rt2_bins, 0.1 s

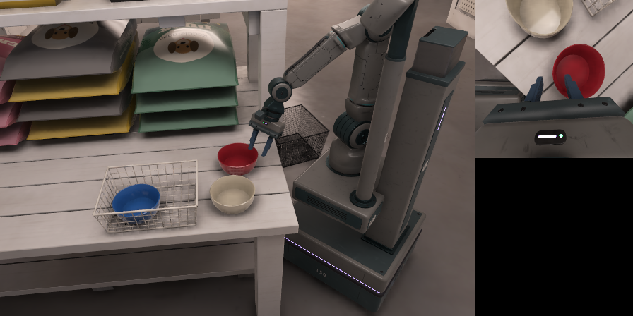R 269 301 662, 13 37 -92, 97 14 19, 44. Camera -380 1130 1441, 53 -59 -61, -76 -65 -4

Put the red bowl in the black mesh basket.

0 128 129 127 128 128 128 154
